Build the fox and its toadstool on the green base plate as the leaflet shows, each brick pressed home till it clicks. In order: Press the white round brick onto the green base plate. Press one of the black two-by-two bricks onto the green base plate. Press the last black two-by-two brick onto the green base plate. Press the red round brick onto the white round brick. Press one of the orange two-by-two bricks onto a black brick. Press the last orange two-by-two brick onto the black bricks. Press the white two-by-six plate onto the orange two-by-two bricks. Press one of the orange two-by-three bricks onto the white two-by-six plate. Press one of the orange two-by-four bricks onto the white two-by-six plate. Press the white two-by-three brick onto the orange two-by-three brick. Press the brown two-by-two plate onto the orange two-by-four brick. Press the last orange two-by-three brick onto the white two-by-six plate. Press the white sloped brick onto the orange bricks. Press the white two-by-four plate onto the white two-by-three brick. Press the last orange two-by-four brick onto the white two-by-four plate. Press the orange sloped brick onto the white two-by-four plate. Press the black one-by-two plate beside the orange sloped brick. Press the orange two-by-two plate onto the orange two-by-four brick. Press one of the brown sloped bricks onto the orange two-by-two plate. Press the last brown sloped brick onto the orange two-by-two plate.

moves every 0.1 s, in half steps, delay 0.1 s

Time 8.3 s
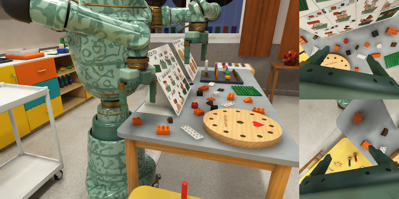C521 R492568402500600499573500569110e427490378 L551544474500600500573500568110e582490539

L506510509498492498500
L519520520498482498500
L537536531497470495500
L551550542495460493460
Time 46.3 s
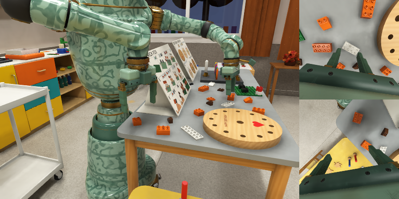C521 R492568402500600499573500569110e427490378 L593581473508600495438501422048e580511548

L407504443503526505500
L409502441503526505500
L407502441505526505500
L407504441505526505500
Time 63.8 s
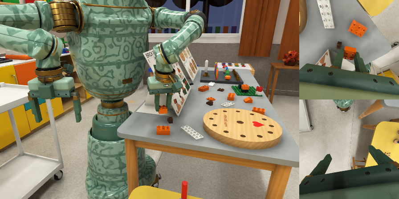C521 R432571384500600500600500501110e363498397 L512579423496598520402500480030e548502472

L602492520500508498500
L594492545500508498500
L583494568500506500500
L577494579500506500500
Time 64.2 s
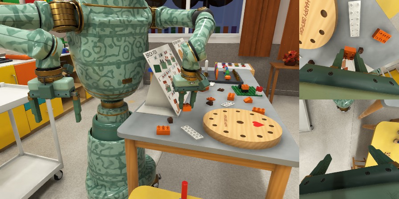C521 R432571384500600500600500501110e363498397 L537578427497598521401500486030e558499480

L573494582500506500500
L573492582502506500500
L572494584502506500500
L572494584502506500500
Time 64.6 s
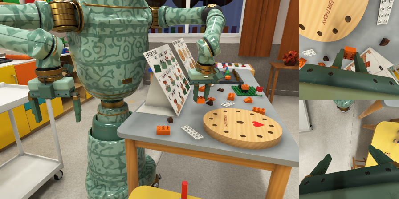C521 R432571384500600500600500501110e362498397 L553577444498598520400500490030e571494497

L572494584502506500500
L573492582502506500500
L573494582500506500500
L573494582500506498500
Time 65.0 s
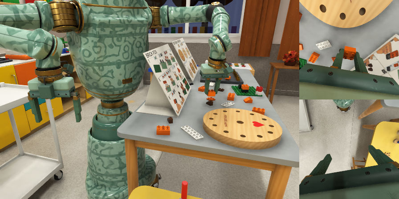C521 R432571384500600500600500501110e362498397 L569575462499598520400500495030e579491515

L573494582502506498500
L573492582502508500500
L573494582502506500500
L573494582500506498500
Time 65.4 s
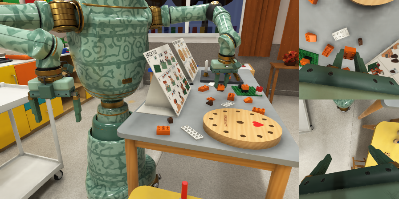C521 R432571384500600500600500501110e362498397 L583574477500598520400500499030e582489533

L573492582500506498500e497512577
L573492582500506500500
L575494582502506500500
L575494580502506498500e488512557
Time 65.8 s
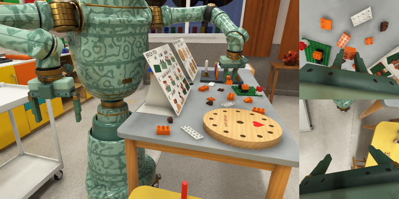C521 R432571384500600500600500501110e362498397 L600573497501598520400500505030e581490550

L573494582500506498500
L572494584500506498500
L575494582500508500500
L573496580502508500500
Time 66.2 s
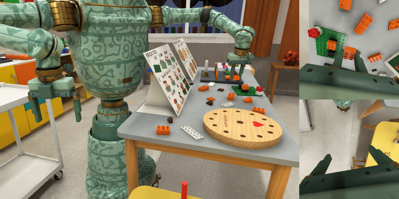C521 R432571384500600500600500501110e363497397 L616572515502598520400500509030e579492561

L571506578500506498500
L564520572500506498500
L544542549
L522558522
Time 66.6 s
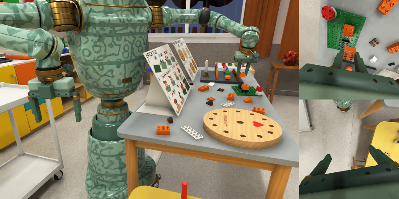C521 R432571384500600500600500501110e363497397 L631573532503598520401500514030e578494564

L509546508
L502524500
L498508498
hold
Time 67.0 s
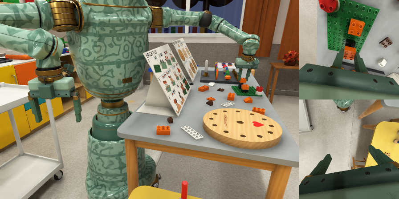C521 R432571384500600500600500501110e363497397 L635583535503598521401500515030e579498561

hold
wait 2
L500500498
hold
hold
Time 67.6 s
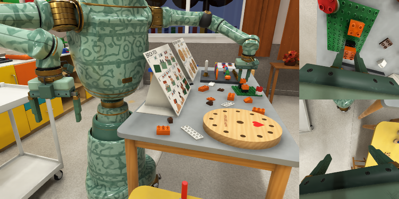C521 R432571384500600500600500501110e363497397 L635583535503598520401500515030e579498560

L498498500
hold
hold
L500502500500502500500
L500508500
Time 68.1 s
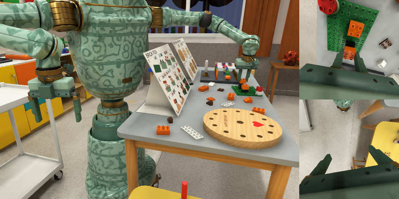C521 R432571384500600500600500501110e363497397 L634583535503598520401500515030e579498560

L500512500
L500514500
L500512500
L498510500
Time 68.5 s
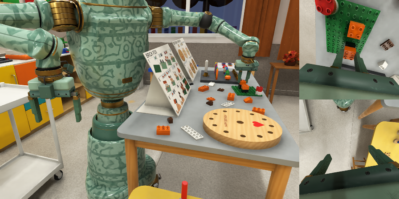C521 R432571384500600500600500501110e363497397 L635585535504598520401500516030e579499559

L498514502
L498518502
L498518502
hold
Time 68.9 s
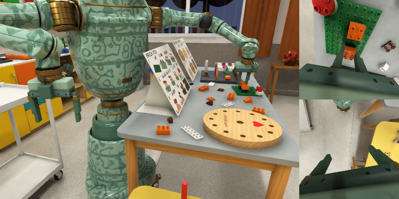C521 R431571384500600500600500501110e363497397 L635587534504598520401501516031e579500559

L498508502
L498502502
L498500502
hold
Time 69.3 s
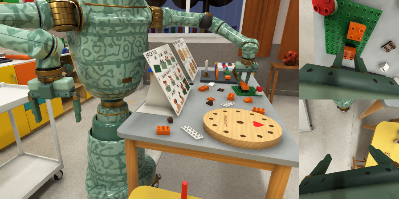C521 R432571384500600500600500501110e363497397 L635587534504598520401501516030e579500559

hold
hold
hold
L500500502
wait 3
L500500502500500500510
hold
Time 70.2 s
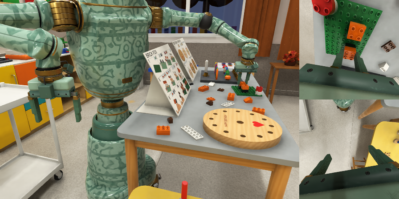C521 R432571384500600500600500501110e363497397 L634587535504598520401501516030e579500559

hold
hold
hold
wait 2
L498482500
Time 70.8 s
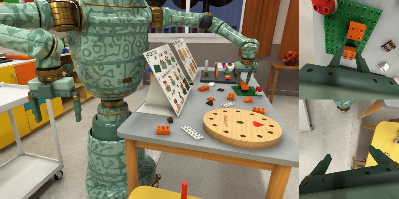C521 R432571384500600500600500501110e363497397 L634587535504598520401501516040e579500559

L495462493500498500500
L475456469498494500500
L452464439498492502507
L439480422496490501500e503482492
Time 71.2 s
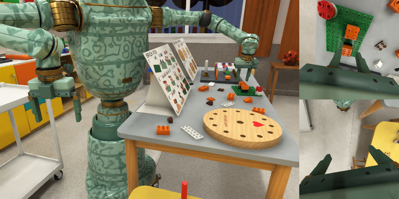C521 R432571384500600500600500501110e363497397 L631580530503598519401501513040e579497561

L434496415496488501500
L432502413496488501500
L430504412496488501500
L430504412496488501500
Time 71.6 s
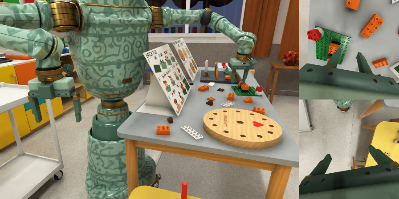C521 R432571384500600500600500501110e363498397 L617579512502599517400501505047e580495558

L430502412496488501500
L432502413496488501500
L432502413494488501500
L432504413494488499500
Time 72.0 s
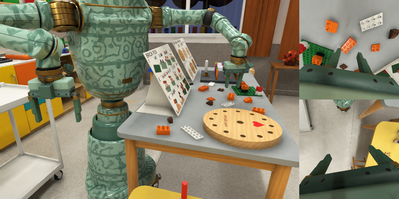C521 R432571384500600500600500501110e363498397 L602580493500599514400500495047e582495549

L432502413496488499500e503502436
L432502413496488501500
L432502413494488501500
L432504415494488499500
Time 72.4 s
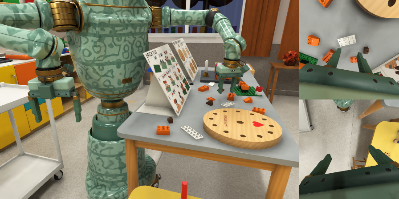C521 R432571384500600500600500501110e363498397 L588581474499599511401500486047e582497535

L434502413494488499500
L434502413496488499500
L432502413496488499500
L432502413494488499500
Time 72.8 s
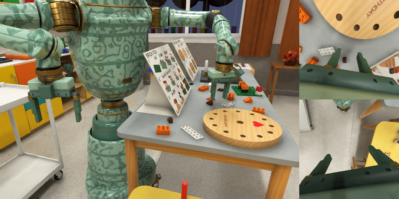C521 R432571384500600500600500501110e363498397 L574582455499600508403501477047e580500519

L434502413494490499500
L434502415494490499500
L432502413494488499500
L434502413494488499500
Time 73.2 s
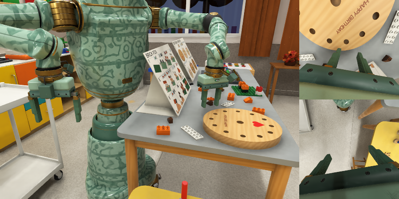C521 R432571384500600500600500501110e363498397 L561582438499600505405500470047e574503502

L434502413494488499500
L434502413494488497500
L436504415496490497500
L448514430496490497500
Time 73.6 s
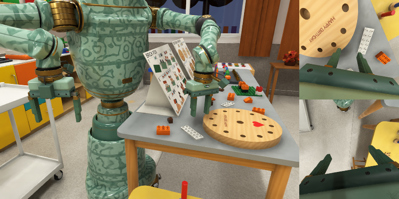C521 R432571384500600500600500501110e363498397 L545583417499600502408500460047e562506485

L460524448496492499500
L479524472496496499500
L496516489
L502508498
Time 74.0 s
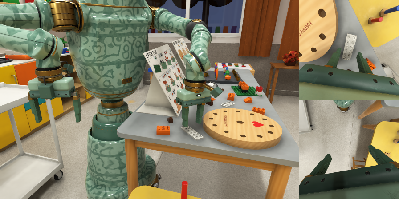C521 R432571384500600500600500501110e363498397 L538587407500600501410500456047e549511475

hold
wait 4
L500498502
hold
hold
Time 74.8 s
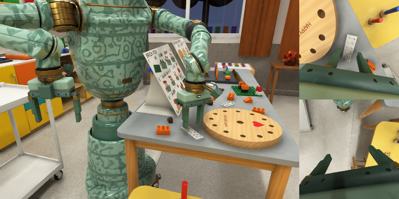C521 R432571384500600500600500501110e363498397 L538588407500600500410500456047e549511475

hold
L500512502
L499526504
L500532502
L500530500
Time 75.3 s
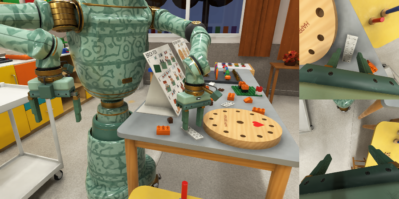C521 R432571384500600500600500501110e363498397 L538591408500600500410500456047e549513475

L500520502
L500510502
hold
L500500500
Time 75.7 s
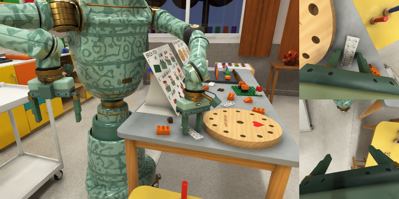C521 R432571384500600500600500501110e363498397 L538596408500600500410500456047e547516475

hold
hold
L500498500500500500460
L500498500500500500460
L500498502500500500460
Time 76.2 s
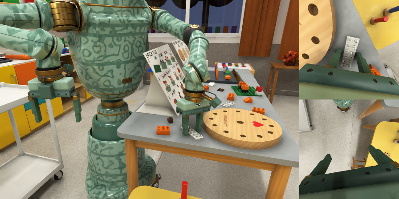C521 R432571384500600500600500501110e363498397 L538596408500600500410500456032e547516475

L500500502500500500490
L500500500500500500490
L500500500500500500490
hold
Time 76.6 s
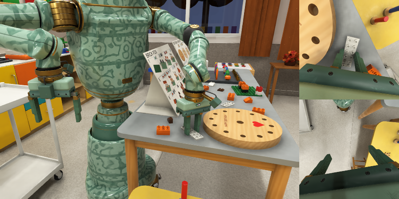C521 R432571384500600500600500501110e363498397 L538596408500600500410500456031e547516475

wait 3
L500480502
L501460504
L515440521500504500500
L531434540500506500500
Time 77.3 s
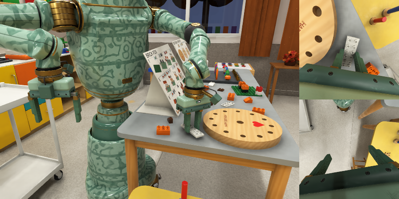C521 R432571384500600500600500501110e363498397 L538592408500600500410500456031e549513476

L550454562500510500500
L561480578502512500500
L566492585502512502500
L568496585502512502500
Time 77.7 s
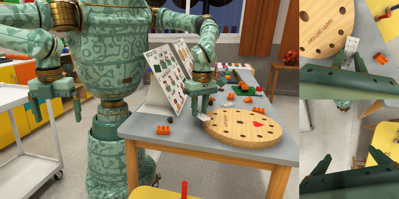C521 R432571384500600500600500501110e363498397 L548582419501600499407501462031e563506487

L568496585502512500500
L568496585502512500500
L568498587502512500500
L568496585502512500500
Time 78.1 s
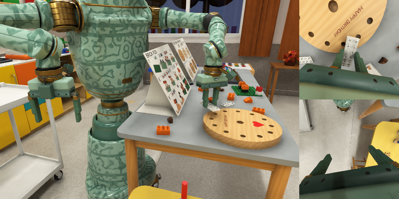C521 R432571384500600500600500501110e363498397 L562581437500600499404500471031e575502505

L566496585502512500500
L566496585502512500500
L566496583500512500500
L566496583500512500500
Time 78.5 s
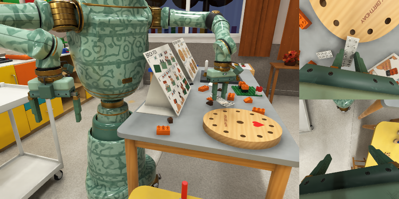C521 R432571384500600500600500501110e363498397 L576581456500600500402500479031e581500523

L566496583500512500500
L566496583502512500500
L566496583502512500500
L566496583500512500500
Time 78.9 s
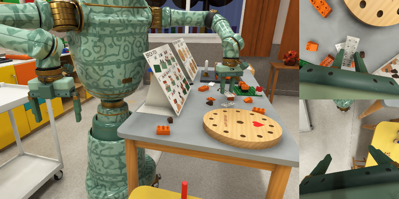C521 R432571384500600500600500501110e363498397 L591580474500600500401500489031e582498540

L566496583500512500500
L566496583500512498500
L566496583500512498500
L566496583500512500500
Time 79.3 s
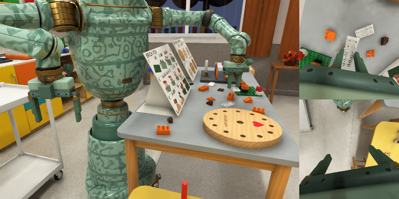C521 R432571384500600500600500501110e363498397 L605579492500600499400500498031e581497554

L566496583502512500500
L566496583502512500500
L566496583500512498500
L565496581500512498500e495496515
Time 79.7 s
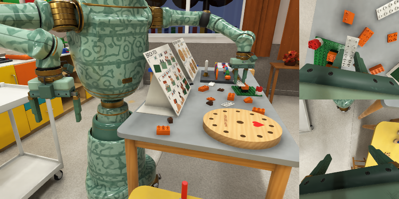C521 R432571384500600500600500501110e363498397 L620578510499600500400499507031e578497563

L556500571500510498500
L547504555500508500500
L529510534
L512510514
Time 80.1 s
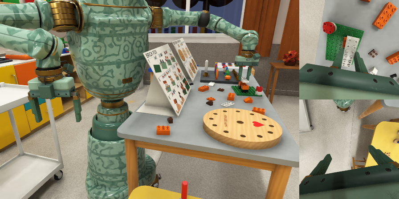C521 R432571384500600500600500501110e363498397 L632579525500600499401500515031e577497565

L502506502500502498500
hold
hold
hold
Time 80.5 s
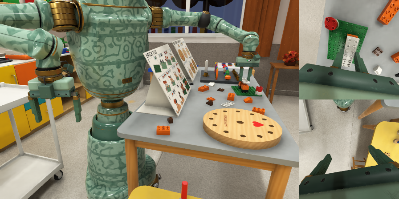C521 R432571384500600500600500501110e363498397 L633580527500600500401500516031e578498564

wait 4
L500504500
L500508500
L500510500
L500512500
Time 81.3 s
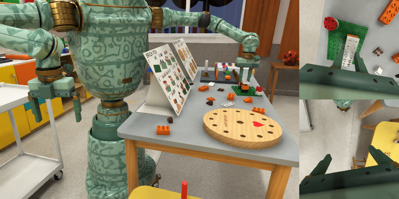C521 R432571384500600500600500501110e363498397 L633582527500600500401500516031e578498564

L498512500
L498512500
L500518500
L500528500
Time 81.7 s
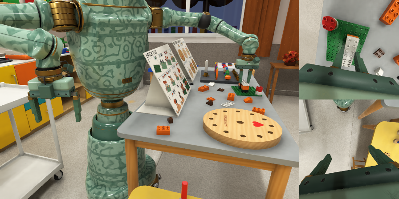C521 R432571384500600500600500501110e363498397 L633584526501600500401501516031e578499563

L500530502
L500522502
L500512502
L500504502
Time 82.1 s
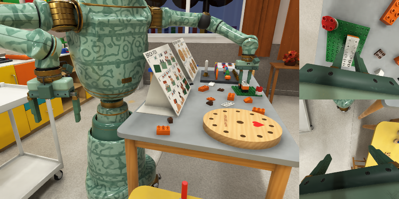C521 R431571384500600500600500501110e363498397 L633584526501600499401501515031e578500562

L500502502
hold
L498500502502500500500
hold
hold
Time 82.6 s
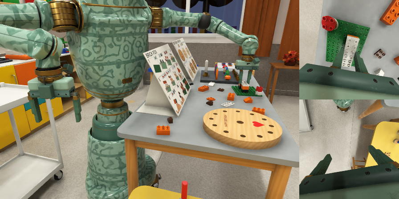C521 R432571384500600500600500501110e363498397 L633584526501600499401501516031e578500563

L500502502502500500510
hold
L500500500
hold
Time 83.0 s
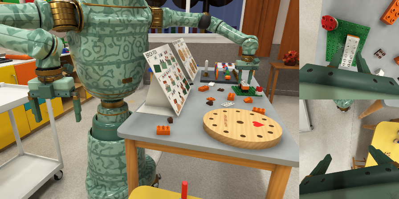C521 R432571384500600500600500501110e363498397 L633585527501600500401501516041e578500563

hold
hold
L498482500
L491464492500498500507
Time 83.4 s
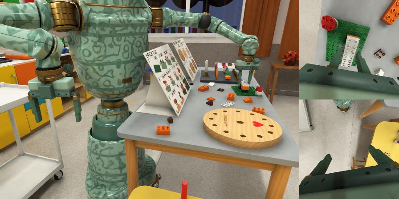C521 R432571384500600500600500501110e363498397 L633584526500600501401500516041e578500563

L467464470500486500500
L443476445500476500500
L429490432500472500500
L424500427500470500500
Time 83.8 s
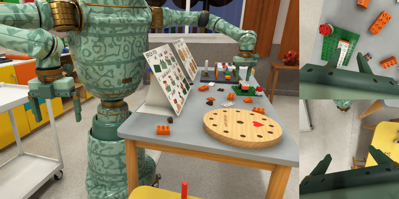C521 R432571384500600500600500501110e363498397 L625578518501600500400501504048e577497566

L422504427500468502500e507492481
L422506427500468502500e509494475
L424504425500470500500
L424506427500470500500
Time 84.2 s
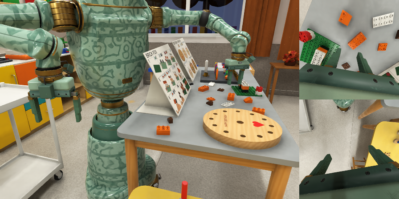C521 R432571384500600500600500501110e363498397 L608579502500600501402501481048e578496563

L424504427498470500500
L424504427498470502500
L422504427498470502500
L422506427500468500500e511504437
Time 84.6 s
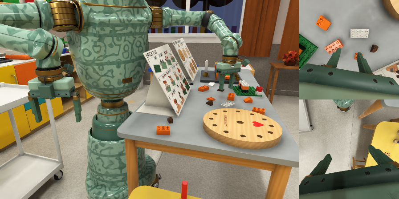C521 R432571384500600500600500501110e363497397 L592580486500600500409500459048e581498554

L424506427500468500500
L424504425500470500500
L424504427500470500500
L424504427498470500500
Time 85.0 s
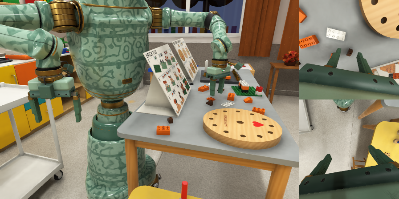C521 R432571384500600500600500501110e362498397 L575581470500600501420501440048e582499539

L424504427498470502500
L424506427500470502500
L424506427500470500500
L422504425498470500500
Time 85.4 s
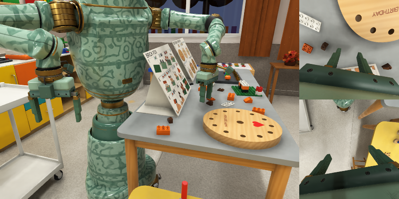C521 R432571384500600500600500501110e363498397 L559583454500600501436500423048e580504521

L424504427498470500500
L426504428498470500500
L424504427500468500500
L424504427500470500500
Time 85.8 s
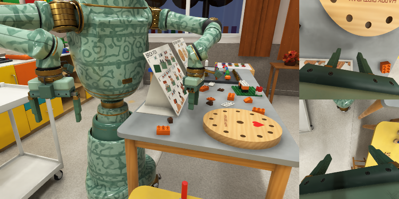C521 R432571384500600500600500501110e363498397 L543584438500600500455500411048e573509503

L424504425498470500500
L424504427498470500500
L424504427498470500500
L425506430498472500500
